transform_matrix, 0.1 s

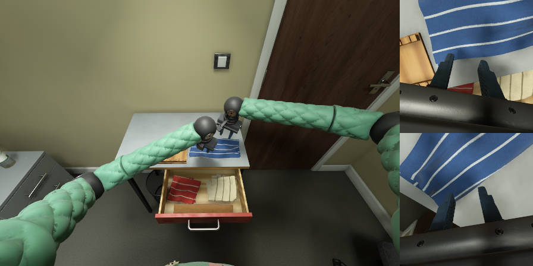R 741 -139 878, 14 5 -99, 48 87 11, 38. L 653 -20 874, 27 1 -96, -46 -88 -14, 40. Base. Head 0 46. Camera 145 -2 1516, 69 0 -72, 0 -100 0
right matrix: -0.868 0.477 0.140 0.741 0.487 0.872 0.048 -0.139 -0.099 0.110 -0.989 0.878; gripper: 0.038
left matrix: 0.844 -0.462 0.274 0.653 -0.482 -0.876 0.008 -0.020 0.236 -0.139 -0.962 0.874; gripper: 0.040
base: 0.000 0.000 0.000
head: -0.001 0.800

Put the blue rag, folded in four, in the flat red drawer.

right matrix: -0.924 0.378 0.051 0.752 0.380 0.924 0.044 -0.127 -0.030 0.060 -0.998 0.877; gripper: 0.039
left matrix: 0.904 -0.367 0.221 0.656 -0.376 -0.927 -0.001 -0.032 0.205 -0.083 -0.975 0.872; gripper: 0.042
